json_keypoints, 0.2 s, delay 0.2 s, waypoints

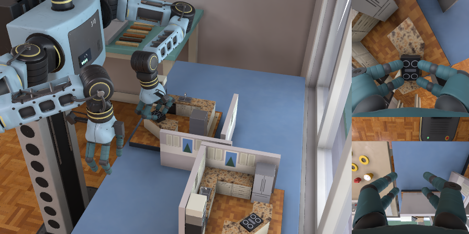R 327 -347 226, 0 0 -100, -2 100 0, 50, tips 19 -33 131, 19 33 131, -19 33 131, -19 -33 131. L 324 40 89, 13 8 -99, -56 -82 -14, 22, tips 19 19 108, 19 -19 108, -19 -19 108, -19 19 108. Base. Camera 708 -1006 894, -23 77 -59, 96 29 0
{"right": {"points": [327.6, -347.5, 346.4, 328.3, -382.4, 226.3, 326.7, -311.9, 226.5], "thumb": [18.6, -33.3, 130.7], "index": [18.6, 33.4, 131.2], "middle": [-18.6, 33.0, 130.9], "ring": [-18.6, -33.1, 130.7]}, "left": {"points": [308.0, 31.0, 207.6, 312.3, 22.8, 86.1, 335.9, 57.3, 91.9], "thumb": [18.6, 19.2, 108.2], "index": [18.6, -19.2, 108.1], "middle": [-18.6, -19.1, 108.0], "ring": [-18.6, 19.3, 108.2]}, "base": [0.0, 0.0, 0.000]}

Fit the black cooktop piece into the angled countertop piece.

{"right": {"points": [326.3, -347.4, 346.8, 327.9, -381.9, 226.5, 326.4, -310.8, 227.1], "thumb": [18.6, -33.4, 130.7], "ring": [-18.6, -32.9, 130.8]}, "left": {"points": [312.7, 34.4, 206.0, 310.8, 28.2, 85.5, 325.9, 49.9, 87.0], "thumb": [18.6, 17.0, 106.8], "index": [18.6, -13.3, 104.2], "middle": [-18.6, -13.4, 105.1], "ring": [-18.6, 13.1, 105.0]}, "base": [0.1, 0.0, 0.000]}
